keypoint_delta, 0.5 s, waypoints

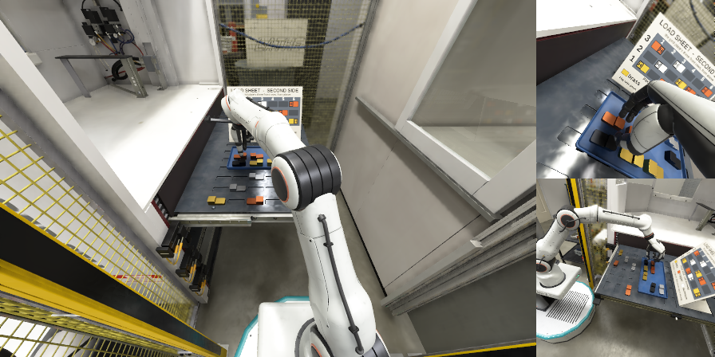R -129 480 744, 0 100 -1, -2 1 100, 34, tips 21 39 176, 33 94 178, 9 94 178, -14 57 94, -31 56 84. Base. Head 0 42. Camera 562, 0 67 74, 100 0 0

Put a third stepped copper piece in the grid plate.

R502513522499501507499500498t500500500i500500500m500499500r500500500l500499501 B500500500
